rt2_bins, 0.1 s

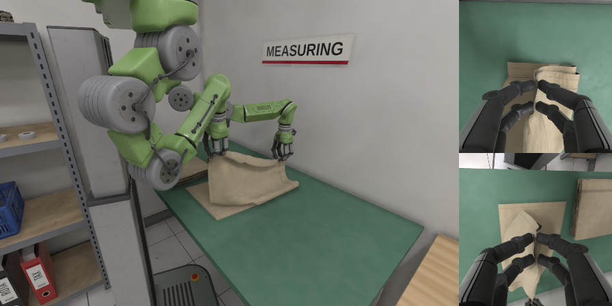R 234 -10 248, 2 27 -96, -27 93 26, 0, tips 18 -9 144, 18 7 144, -18 8 144, -18 -8 145. L 618 111 118, 0 0 -100, 28 -96 0, 0, tips 18 9 144, 18 -7 144, -18 -8 144, -18 7 144. Base. Camera 22 -739 566, 32 86 -39, 94 -35 1

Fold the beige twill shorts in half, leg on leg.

0 128 128 128 128 128 128 255 128 128 128 128 128 128 128 128 128 128 128 128 128 128 128 128 128 128 255 128 128 128 128 128 128 128 128 128 128 128 128 128 129 128
